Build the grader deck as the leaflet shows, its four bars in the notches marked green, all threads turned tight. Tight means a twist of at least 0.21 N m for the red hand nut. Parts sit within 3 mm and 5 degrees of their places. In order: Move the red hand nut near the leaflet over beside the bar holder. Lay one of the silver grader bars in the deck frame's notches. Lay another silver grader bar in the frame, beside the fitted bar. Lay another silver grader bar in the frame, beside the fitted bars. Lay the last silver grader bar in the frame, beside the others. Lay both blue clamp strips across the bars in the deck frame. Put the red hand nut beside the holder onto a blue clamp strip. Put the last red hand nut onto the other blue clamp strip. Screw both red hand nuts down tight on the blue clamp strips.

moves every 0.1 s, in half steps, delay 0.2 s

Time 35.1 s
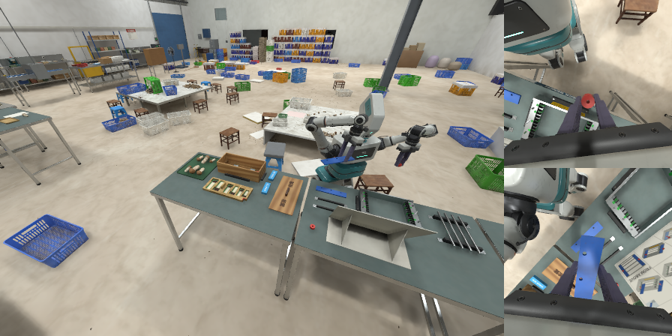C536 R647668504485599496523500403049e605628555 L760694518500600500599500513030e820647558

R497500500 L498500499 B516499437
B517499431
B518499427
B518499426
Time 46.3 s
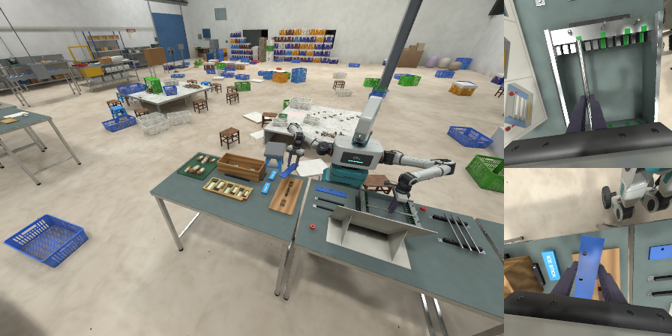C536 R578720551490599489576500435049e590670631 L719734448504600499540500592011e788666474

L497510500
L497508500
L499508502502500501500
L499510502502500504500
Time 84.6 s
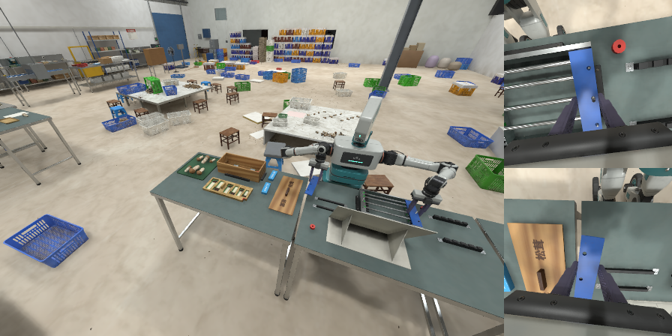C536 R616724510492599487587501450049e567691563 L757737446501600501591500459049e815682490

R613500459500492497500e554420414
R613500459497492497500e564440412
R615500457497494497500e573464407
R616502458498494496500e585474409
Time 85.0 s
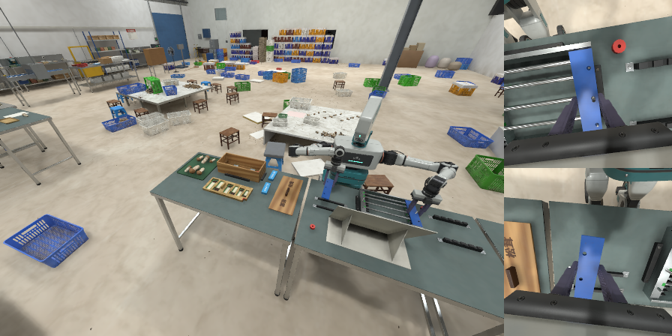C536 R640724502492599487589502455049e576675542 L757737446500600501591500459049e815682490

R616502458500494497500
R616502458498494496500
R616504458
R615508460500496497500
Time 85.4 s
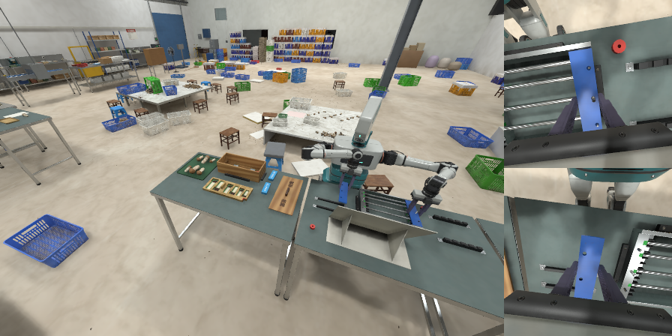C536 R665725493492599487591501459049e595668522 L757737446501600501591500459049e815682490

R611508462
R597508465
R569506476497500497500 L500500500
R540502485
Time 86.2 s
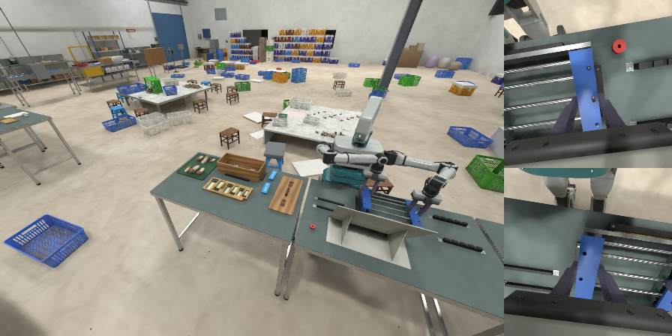C536 R696728483493599486592501460049e627667507 L757737446500600501591500459049e815682490

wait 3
R503502500
R504506501501500498500
R504510501
R500514500
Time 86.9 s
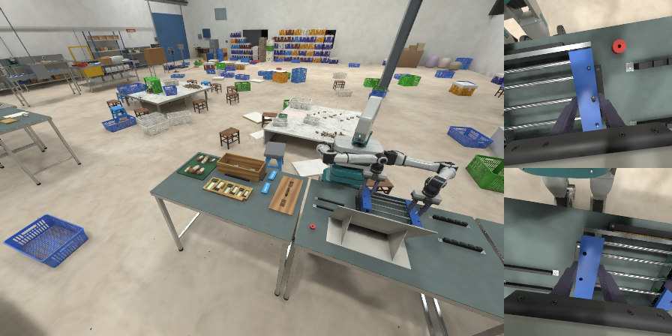C536 R696727483494599486592500460049e627667507 L757737446500600501591500459049e815682490

R500518500
R500518500
R500518500
R500518500
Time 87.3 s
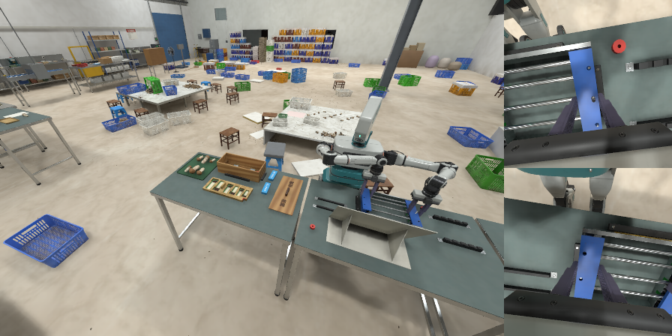C536 R697731483494599486592500460049e627668506 L757737446500600501591500459049e815682490

R500518500
R500516500
R500508500
hold
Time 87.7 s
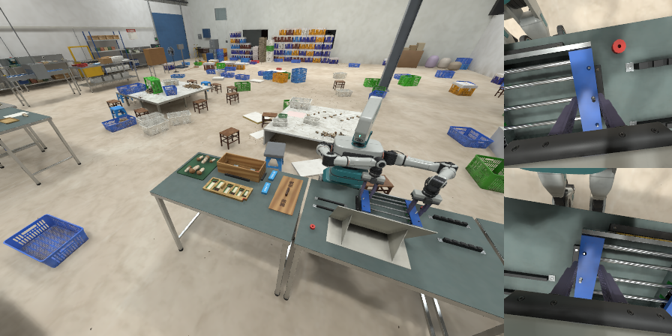C536 R697735483494599487592500460049e627670506 L757737446500600501591500459049e815682490

R500500500
hold
R500500500500500500511 L500500500500500500511
hold
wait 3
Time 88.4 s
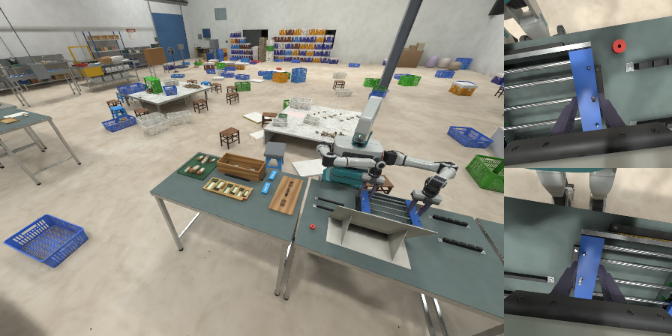C536 R697736483494599486592500460049e627671505 L757737446500600501591500459049e815682490

hold
R500498500 L500498500
R500482500 L500482500
R492464501 L498462499500496500500
R460452503505500497500 L495450496500476500500
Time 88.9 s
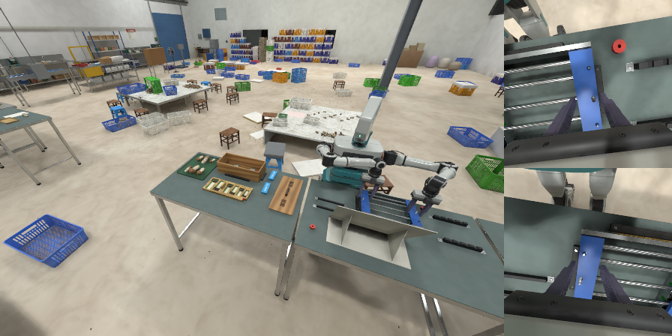C536 R697736483494599486592500460060e627671505 L757737446500600501591500459060e815682490

R425452506512500495500 L492450491500454500500e487474491
R400462508515500495500 L489458488498442499500
R396476507515500495500 L488470489500440500500
R418486505512500495500 L492482491500452500500
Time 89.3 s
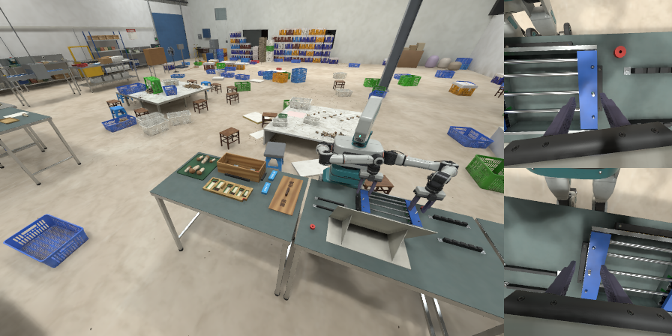C536 R689726483496599491592500460060e619668508 L756727445500600500597500476060e814678489

R448492505510500498500 L495490493500470500500
R476496503 L498496496500486500500
hold
R500500500
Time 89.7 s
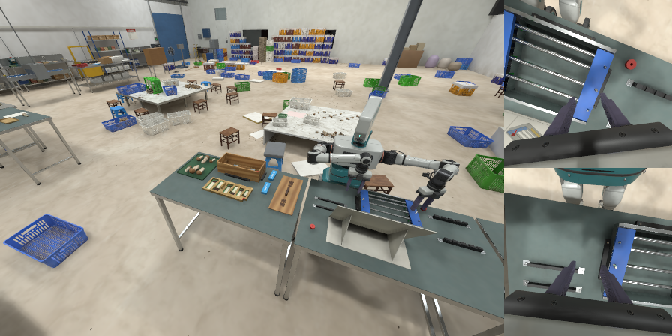C536 R671723485501600500592499461060e603671515 L754722443500600500599500511060e811676487

R500500500 L500502500500500500500
hold
B500500501
B500500510
B500500525
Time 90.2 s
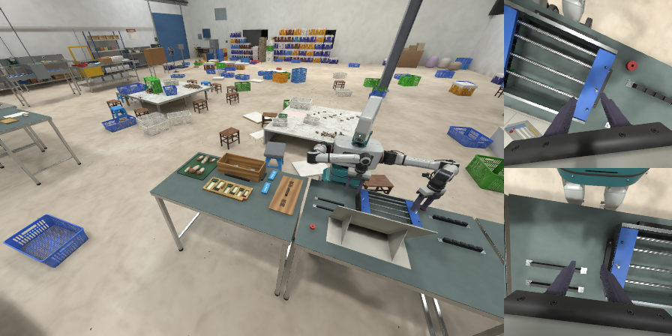C536 R670722485500600500592500460060e603671515 L754722442500600500599500513060e811676486

L503500503 B500500542
R503500500 B500500555
R503500500 B500500563
B500500564
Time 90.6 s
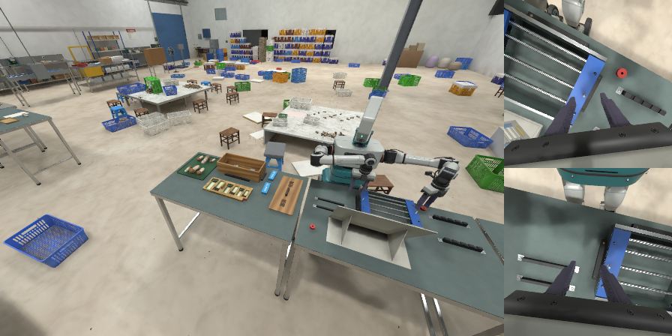C536 R678722482500600500595500469060e607671508 L766722448500600500598500522060e816676494

B500500561
L500500500 B500500552
B500500538
B500500520
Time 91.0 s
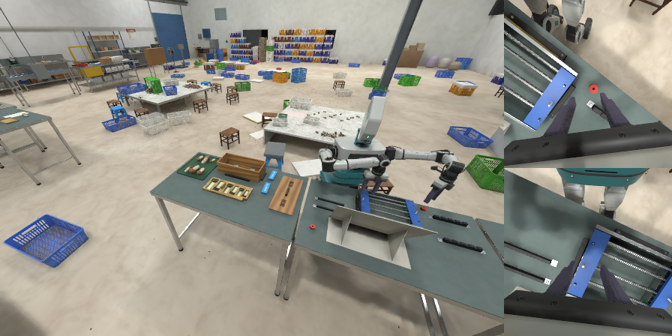C536 R696722479500600500599500487060e621671491 L788722462500600500592500540060e829676517

L498498499
R497500500 L497498497
hold
hold
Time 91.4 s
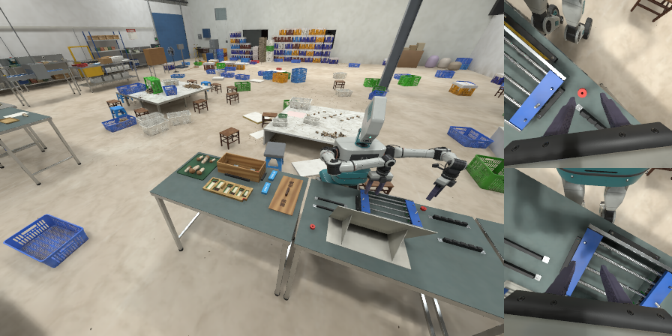C536 R700722478500600500600500493060e628671485 L793722466500600500589500545060e833676527

hold
R483502501500500500486e482488508 L500502500500492500486
R460504503e459482517 L498504499500484500500
R428506506e428494525 L498508499500470500500
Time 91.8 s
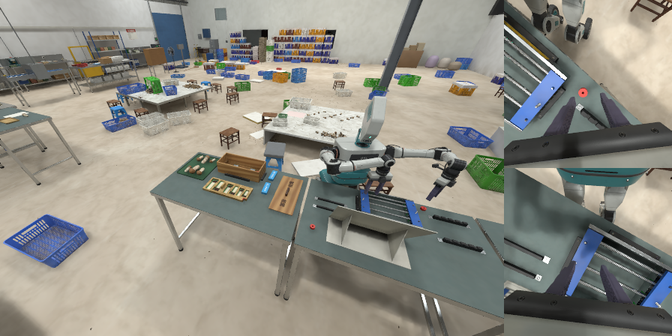C536 R700723479500600500600500493060e627671485 L793722466500600500589500545060e833676526

R403508508e407510533 L497512497500456500500
R387508502502504501500 L497514497500446500500
R381508494502506501500 L497514497500442500500
R383506482502508501500 L497514497500442500500
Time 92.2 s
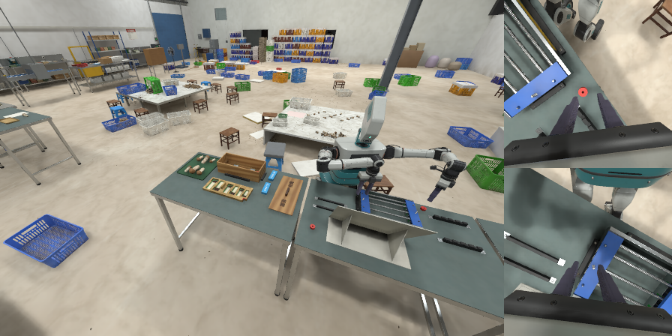C536 R683724479500600500600500492046e613670490 L793724465500600500574500567046e833676526

R383504472502510501500 L497514497500442500500
R386502464503514500500 L497514497500442500500
R385502458504516501500e445514553 L497516497500442500500
R387500456503516503500 L497516497500442500500
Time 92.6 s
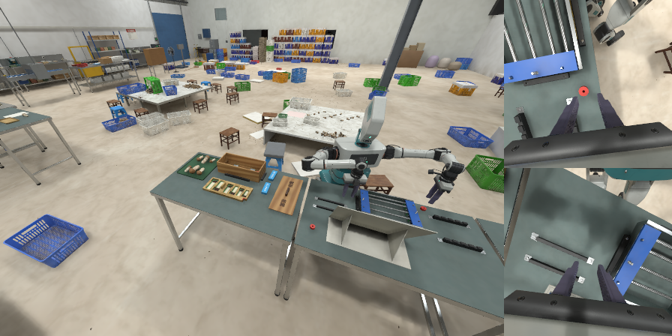C536 R657725475501600500599500485046e592676502 L792727465500600500538500592046e833677526

R388498455502514501500 L498514496500442500500
R388500455502514501500 L497514497500442500500e500494503
R388500455502516501500 L497514497500442500500e500494503
R389500453500516503500 L497514497500442500500
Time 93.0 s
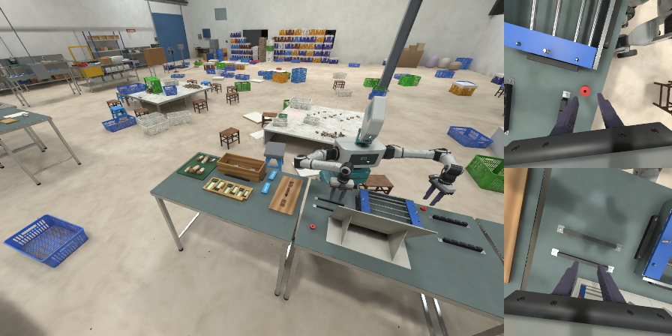C536 R633725465501600503597500474046e582680513 L792731464500600500496500600046e833678525

R389500453499516502500 L497516497500442500500
R389500453500516500500 L497516497500442500500
R392504450502518501500 L497514497500442500500
R405516438502528501500 L498514496500442500500
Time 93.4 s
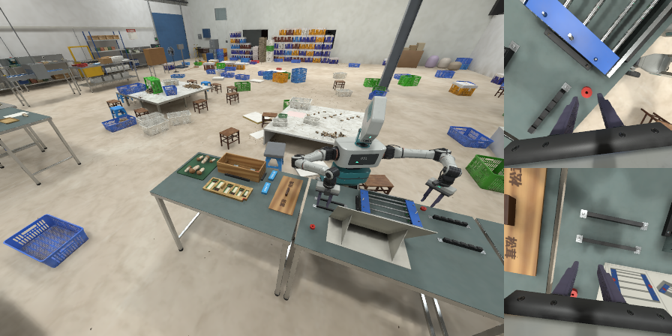C536 R608725455502600504593499463046e578682518 L791734464500600500453500589046e833677525

R426530424503538500500 L498514496500442500500
R463546415504548498500 L497514497500446500500
R500556415504554498500 L497514497500452500500
R515548434503544500500 L498510499500464500500
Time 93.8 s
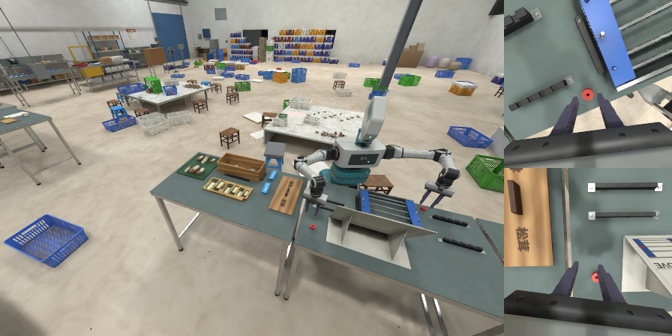C536 R590730442505600506581499442046e582682512 L790737463500600500420500561046e832678525

R515532455499528502500 L500506500500476500500
R511514475499514502500 L500502500500488500500
R505504491499506502500 Le499490502
hold
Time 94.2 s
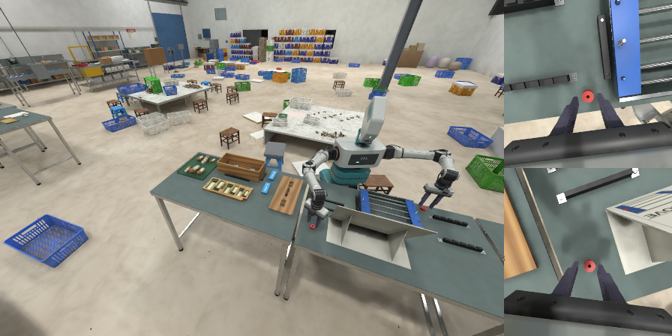C536 R592739430508599507562500422046e593684499 L790739463500600500408500540046e832679524

hold
hold
hold
hold
hold
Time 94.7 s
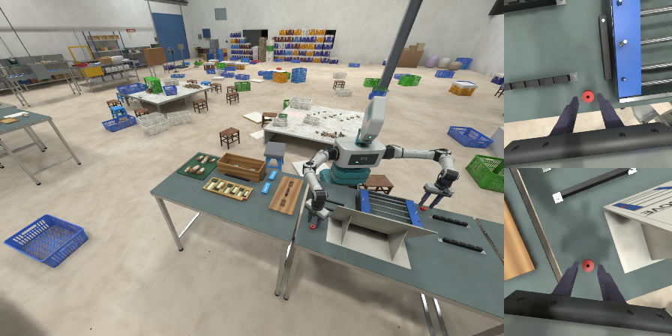C536 R592739429508600506561500421046e594684499 L790739463500600500408500539046e832677524

R501514498 L500514500
R501528498498500499500 L498528499498500499500
R501536498 L498534499
R500532500 L498532499
R500518500 L500520500
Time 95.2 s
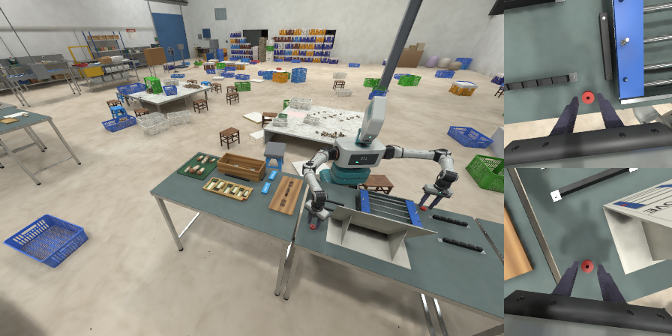C536 R592742429508600506561500421046e593685499 L790742463500600500408500539046e832678524

hold
hold
R500500500500500500474 L500500500500500500474
hold
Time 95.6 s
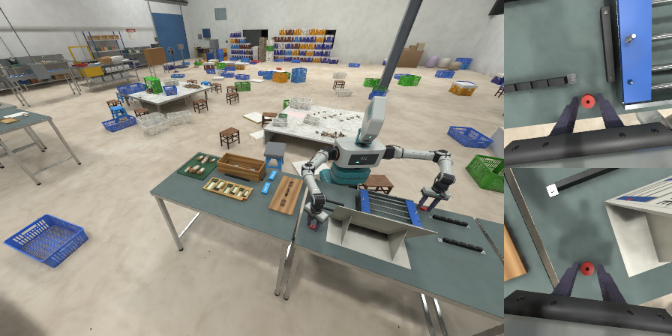C536 R592746429508600506561499421046e593687500 L790746462500600500408500539046e833680524

hold
hold
hold
hold
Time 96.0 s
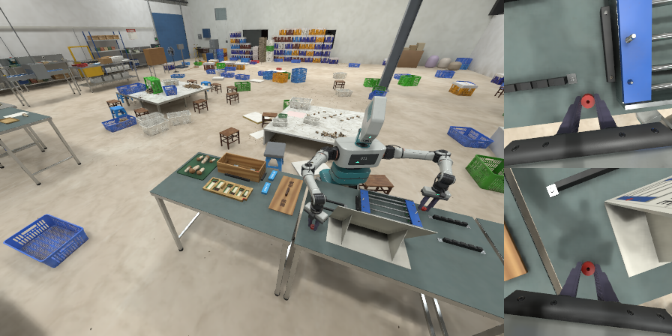C536 R592746429508600506561499421030e593687500 L790746462500600500408500539031e833680524

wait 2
R497486503 L500484500
R496468510 L500464500500498500500
R501446533500496500500e473474527 L493442496500482500500
R508434555500492500500 L485432492500466500500
R522442581501486498500 L478446489501450498500
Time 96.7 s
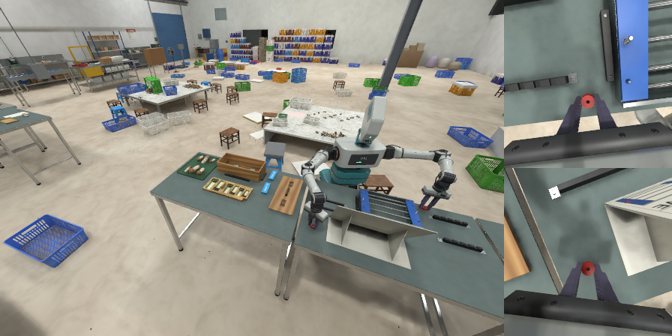C536 R592743430508600506561499421030e592686501 L790743462500600500408500539031e832679524

R539456595503482497500 L473466485500440500500
R552466596501478498500 L472478483500436500500e482476479
R566470592501472498500 L473478485500436500500
R580474581504466498500 L473478485500436500500
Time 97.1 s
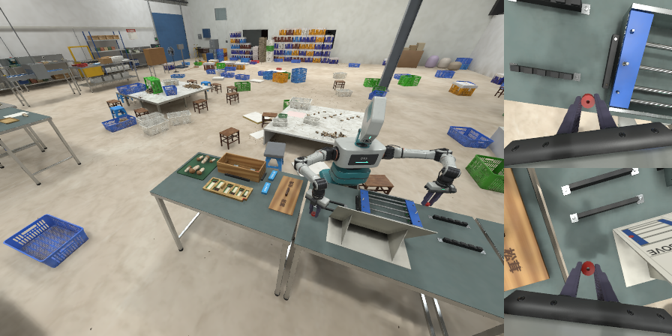C536 R595732443507600505567499426030e581683514 L786732460501600500401501511031e829674520

R591480566504462498500 L472480483500436500500
R601486549503458500500 L472482483500436500500
R610494535501454498500 L472486486499436502500
R615498526503452497500e529474461 L473490485499436502500
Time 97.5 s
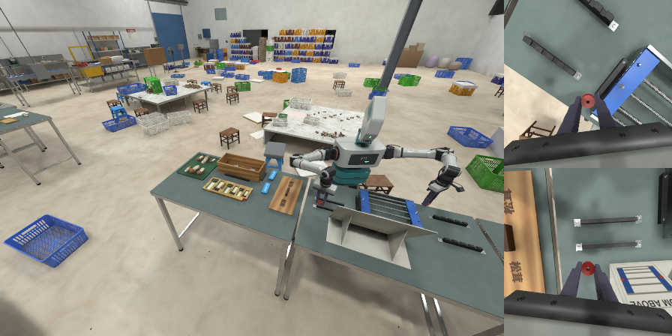C536 R612725463505600508584500446030e576682521 L779727456500600500409501458031e824670515

R615498524503454497500e538466454 L473494485500436500500e476482482
R613496522501454498500e545474446 L473498485500436500500e475480483
R613498522500452500500e556480440 L472500483500436500500
R615498521500452497500e560482441 L473502485500436500500
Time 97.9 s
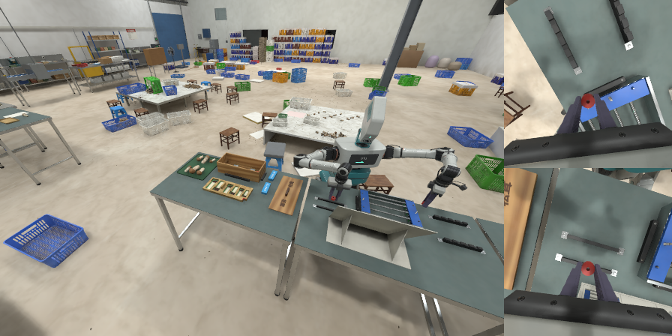C536 R636724470502599510597500477030e582678513 L773724453500600501439500421031e820667511

R615498521500454497500e569468446 L473502485500436500500
R613500519501456498500e577466448 L471506485499436502500
R612500515500460500500e586476448 L473508485499436502500
R608508507500470497500e583488453 L473510485500438500500
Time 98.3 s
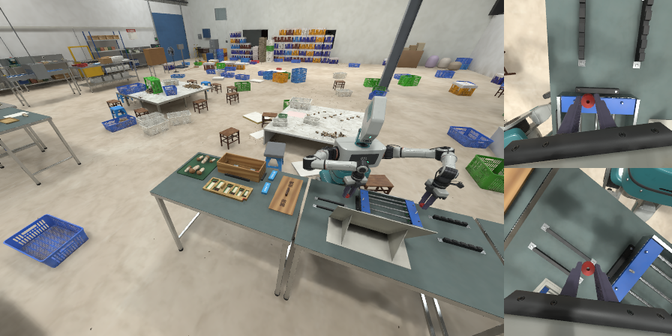C536 R661724475499599510599500513030e596672500 L767725450500600501483501401031e815663507

R598516498500482497500 L475512486500442500500
R572516494 L481510489500456500500
R545512494 L488506492500472500500
R521506497498500499500 L494502498500486500500
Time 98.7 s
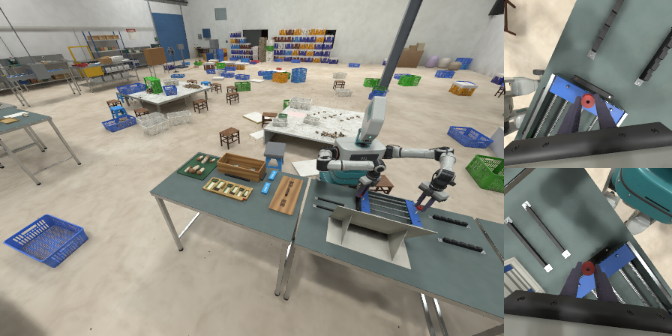C536 R684726477496599510594500535030e614669490 L762727447500600500529500404031e810662504

hold
hold
hold
hold
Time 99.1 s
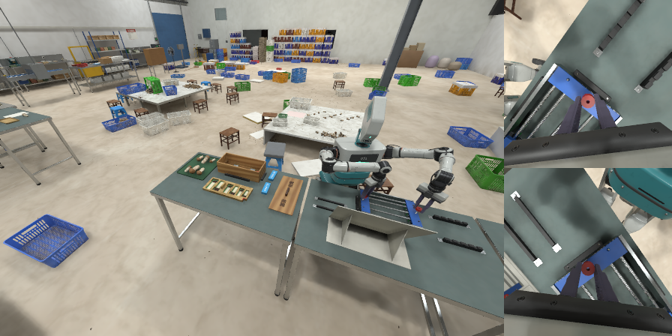C536 R690727476497599510593499536030e620669488 L760728446500600500542500409031e809662503

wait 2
R500504500 L500504500
R500506500 L500508500
R500512500 L500512500
R500514500 L498514499
R500516500 L498516499
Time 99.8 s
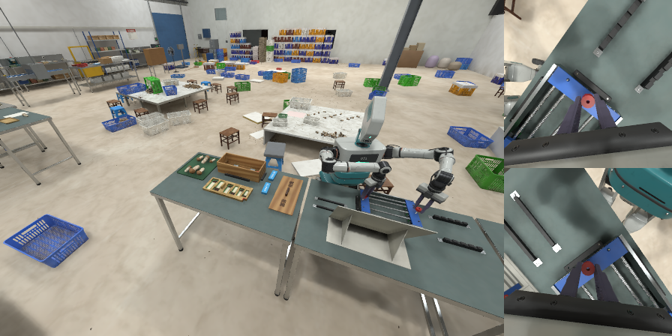C536 R690728476497599510593499536030e620670488 L760728446500600500541500409031e809662503

R500516500 L500516500
R500514500 L502512501
R500510500 L500510500
hold
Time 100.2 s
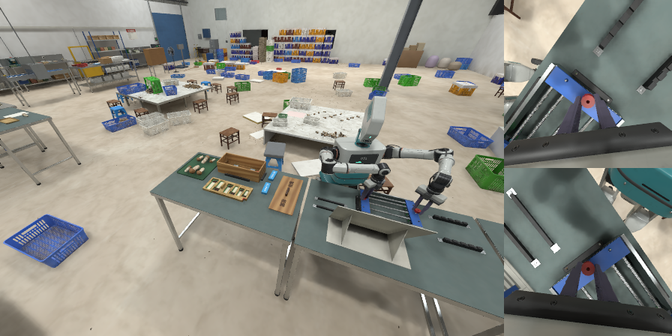C536 R690731476497599510593499536030e619671487 L760732445500600500541500409031e809663502

hold
R500504500500500500510
hold
hold
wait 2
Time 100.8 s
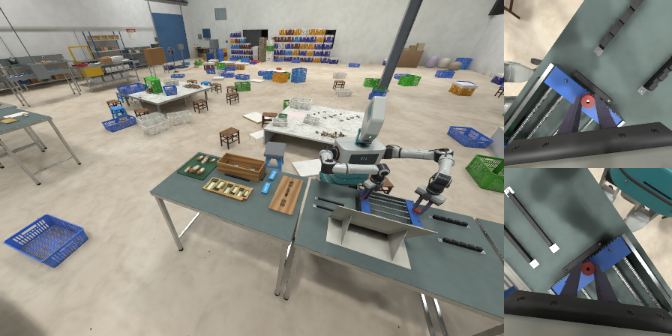C536 R690732476497599510593499536030e619672487 L760732445500600500541500409031e809664502

hold
R498498499498476499500
R498498499493434496500
R498500499490406494500e490506502
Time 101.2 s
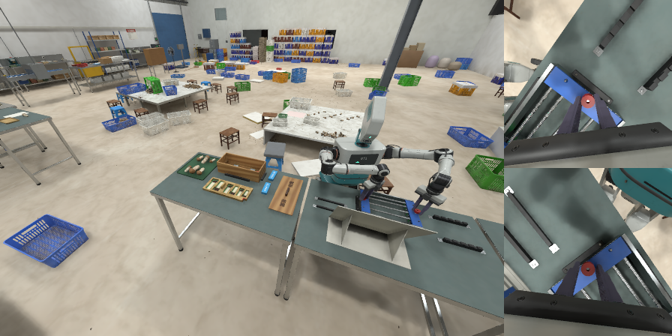C536 R690733476497599510593499536040e619672487 L760732445500600500541500409031e809664502

R501502498489398491500
R501500498494420492480
R500500500497460497500
hold
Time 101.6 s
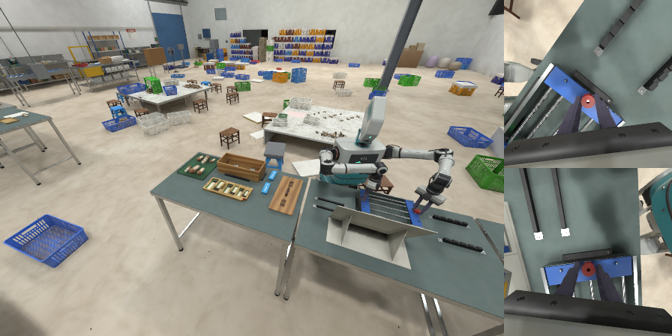C536 R690733476498600501556500583040e617674487 L760732445500600500541500409031e809664502

hold
hold
hold
R501500498501526498500 L500504500500526500500
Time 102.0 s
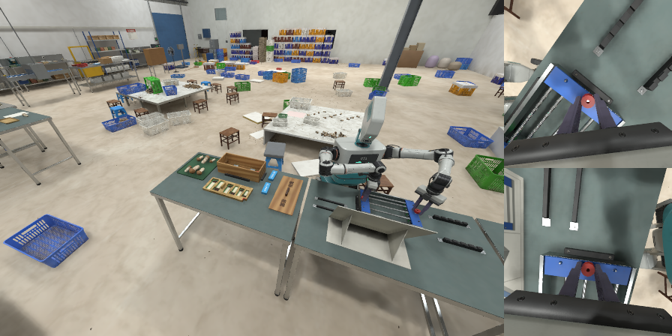C536 R690733476500600500540500592030e617675487 L760732445500600500541500409031e809664502

R501502498501574498500 L500504500500572500500
R498502499500608500500e498480506 L500504500500604500500
R498502499500616500500 L500504500500616500500
R498502499500618500500 L500504500500618500500
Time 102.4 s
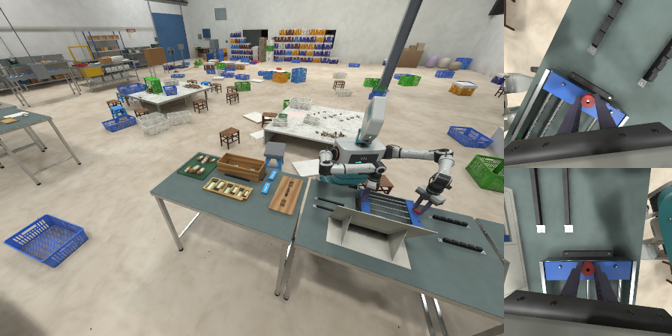C536 R690733476500600500562500578029e616674488 L760732445500600500518500402031e809665502

R498502499500620500500 L500504500500618500500
R498502499500618500500e501476508 L500504500500618500500e504508498
R498502499500618500500 L500504500500618500500
R498502499499618502500 L500504500500618500500
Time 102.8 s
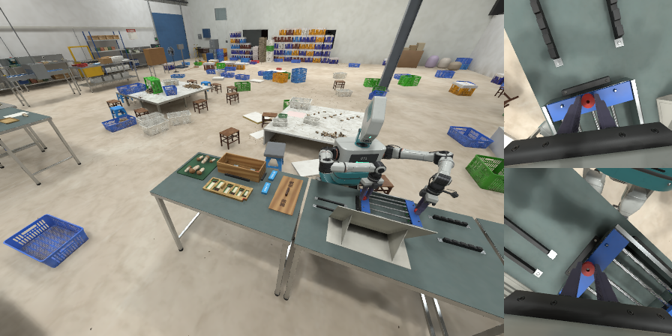C536 R690733476500600500600500502029e616670489 L760732445500600500437500422031e810668501

R498502499499618502500 L500504500500616500500
R498502499500620500500e502474510 L500504500500616500500
R498502499500620500500 L500504500500618500500
R498502499499618502500 L500504500500618500500e503508500
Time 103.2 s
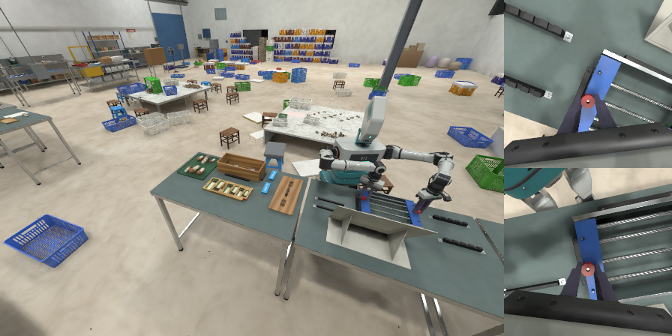C536 R690733476500600500565500424029e616666490 L760732445500600500400500497031e810670501

R498502499499618502500 L500504500500618500500
R498502499500618500500e505470512 L500504500502618501500
R498500499500618500500 L500504500500618500500
R498500499499620502500 L500504500500616500500
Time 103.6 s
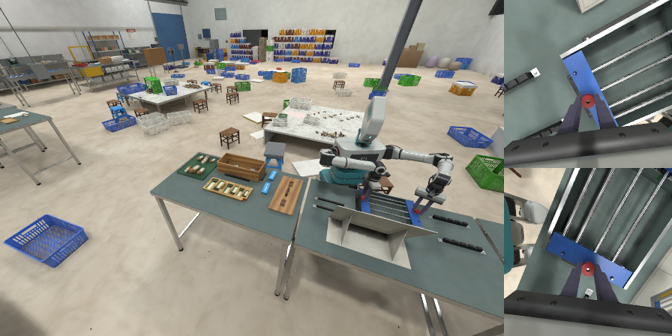C536 R690733476500600500482500402029e617660492 L760733445500600500433500575031e811672500

R498500499499620502500 L500504500500616500500
R498500499500618500500e510468516 L500504500500618500500e501506498
R498500499500618500500 L500502500500618500500
R498500499499618502500 L500502500500618500500
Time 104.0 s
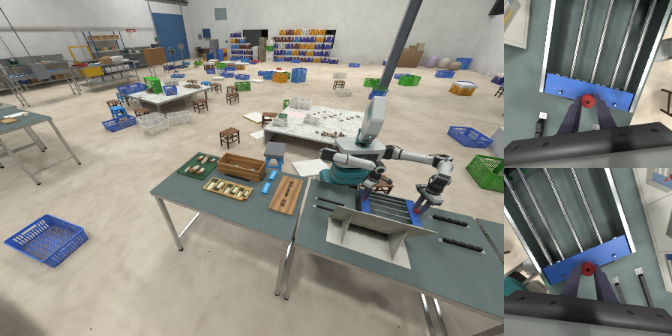C536 R690733476500600500412500452029e618654495 L760733445500600500514500599031e811675500

R498500499499618502500 L500502500500618500500
R498500499500618500500e518464521 L500502500500616500500
R498500499500618500500 L500502500500616500500
R498500499499618502500 L500502500500616500500e500502500
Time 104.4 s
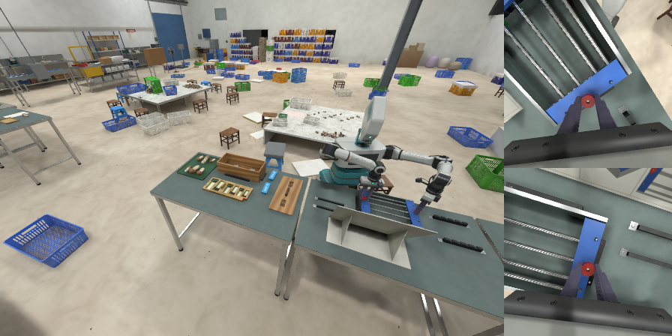C536 R690733476500600500407500537029e621647499 L760733445500600500585500553031e811676499

R498500499499618502500 L500502500500616500500
R498500499500592500500 L500502500500590500500
R498500499500546500500 L500502500500544500500
hold
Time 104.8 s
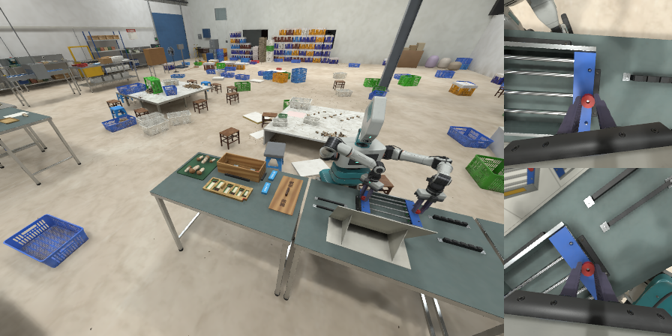C536 R690733476500600500470500595029e625639504 L760733445500600500595500469031e811677499

hold
R498500499499498502510 L500502500500500500510
L500502500500500500508
hold
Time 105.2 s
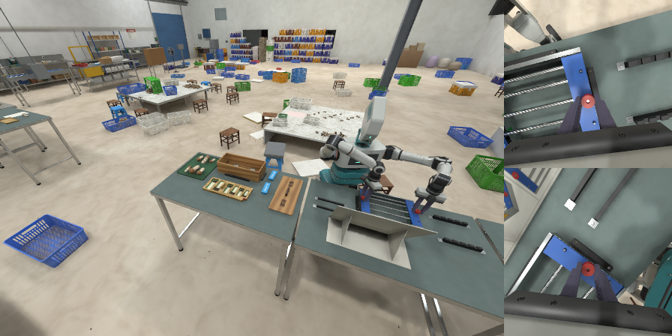C536 R690733476501600500490500600029e626638505 L760733445500600500587500451031e811678499

hold
hold
hold
R502500501500492500500 L500500500500492500500
